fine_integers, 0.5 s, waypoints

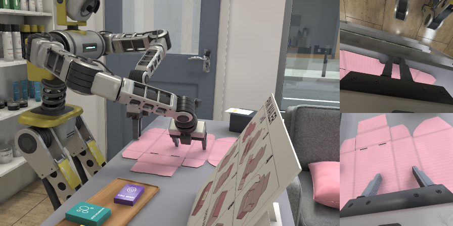R 544 -147 18, 2 67 -74, 100 -2 0, 84. L 333 -90 13, 0 -5 -100, -2 100 -5, 19. Base. Camera 705 -1183 392, -22 94 -25, 97 23 3
54367,-14729,1810,-18129,-17735,-7024,8415,33258,-9047,1299,262,-31376,777,1881,0,0,0

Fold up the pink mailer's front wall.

54415,-14609,42,-18283,-17874,-6882,8412,34011,-8621,1668,-72,-31043,4594,1900,8,-1,0
